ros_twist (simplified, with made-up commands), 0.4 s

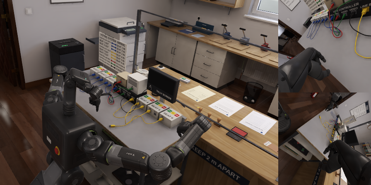R 506 -402 1072, 34 0 -94, 0 100 0, 20, tips 15 22 124, 15 72 125, 6 43 74, -10 40 66, -21 39 59. L 388 301 933, 0 0 -100, -47 -88 0, 17, tips 15 -24 124, 15 -69 125, 6 -43 75, -10 -40 66, -22 -39 60. Base. Camera -447 -968 1941, 61 62 -49, 74 -66 9

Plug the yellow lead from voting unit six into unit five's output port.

right_twist: {linear: {x: 0.000, y: -0.002, z: -0.001}, angular: {x: 0.00, y: 0.00, z: 0.00}}
right_gripper: {position: 0.020}
right_thumb: {thumb_x: 0.000, thumb_y: 0.000, thumb_z: 0.000}
right_index: {index_x: 0.000, index_y: 0.000, index_z: 0.000}
right_middle: {middle_x: 0.000, middle_y: 0.000, middle_z: 0.000}
right_ring: {ring_x: 0.000, ring_y: 0.000, ring_z: 0.000}
right_little: {little_x: 0.000, little_y: 0.000, little_z: 0.000}
left_twist: {linear: {x: 0.000, y: -0.001, z: 0.000}, angular: {x: 0.00, y: 0.00, z: 0.00}}
left_gripper: {position: 0.017}
left_thumb: {thumb_x: 0.000, thumb_y: 0.000, thumb_z: 0.000}
left_index: {index_x: 0.000, index_y: 0.000, index_z: 0.000}
left_middle: {middle_x: 0.000, middle_y: 0.000, middle_z: 0.000}
left_ring: {ring_x: 0.000, ring_y: 0.000, ring_z: 0.000}
left_little: {little_x: 0.000, little_y: 0.000, little_z: 0.000}
cmd_vel: {linear: {x: -0.003, y: -0.251}, angular: {z: -0.003}}
